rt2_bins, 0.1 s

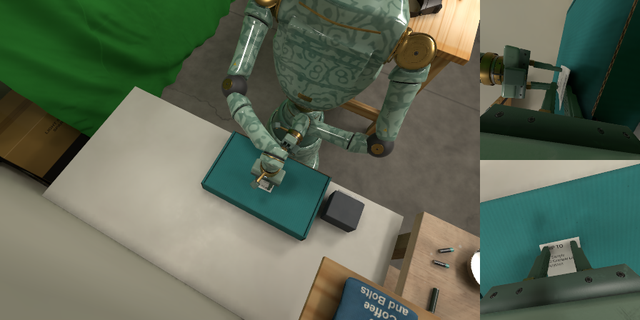R 516 10 868, 13 0 -99, 3 -100 0, 40. L 426 10 873, 97 -15 -17, -17 0 -98, 15. Base. Camera 856 67 1864, -35 -17 -92, -47 88 2

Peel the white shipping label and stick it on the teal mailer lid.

0 128 128 128 128 128 128 162 128 128 128 128 128 128 219 128 128 128
